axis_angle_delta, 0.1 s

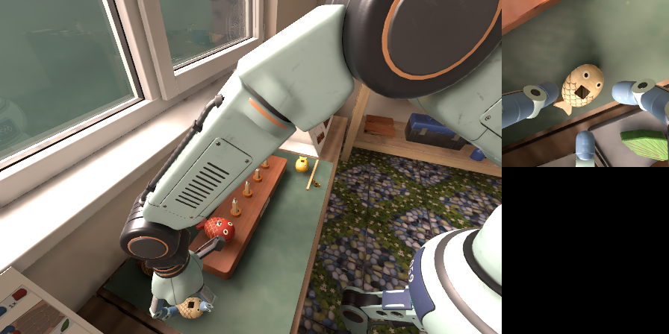R 493 234 80, -1 -1 -100, -55 84 0, 53, tips 0 -34 146, 30 17 146, -30 17 146. Base. Camera 291 363 592, 32 -71 -63, -92 -40 -1

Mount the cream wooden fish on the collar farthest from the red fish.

position: 0.3 0.2 -0.3; rotation: 0.78 -0.49 0.38 0.6; gripper: 5.9; thumb: 0.0 -0.3 0.0; index: 0.3 0.2 0.0; middle: -0.3 0.2 0.0
base: 0.0 0.0 0.0
